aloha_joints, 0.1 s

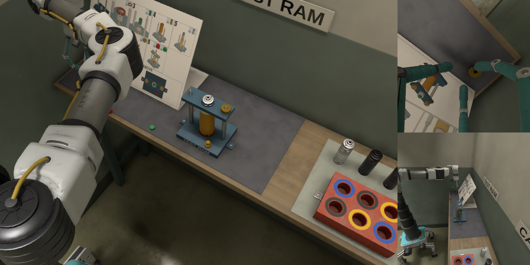R joints 86 -2 -97 61 89 -77 -23, 661 134 69, 3 7 -100, 6 100 7, 41, tips 0 -27 199, 23 14 199, -23 13 199. Torso joints 424. Base. Camera -74 -487 938, 54 17 -82, 29 -96 0
[1.497, -0.039, -1.698, 1.063, 1.562, -1.347, -0.402, 0.24, 0.000, -0.027, 0.199, 0.023, 0.014, 0.199, -0.023, 0.013, 0.199, 0.424, 0.000, 0.000, 0.000]

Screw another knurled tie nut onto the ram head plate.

[1.453, -0.171, -1.691, 0.849, 1.557, -1.335, -0.606, 0.24, 0.000, -0.027, 0.199, 0.023, 0.014, 0.199, -0.024, 0.013, 0.199, 0.424, 0.000, 0.000, 0.000]
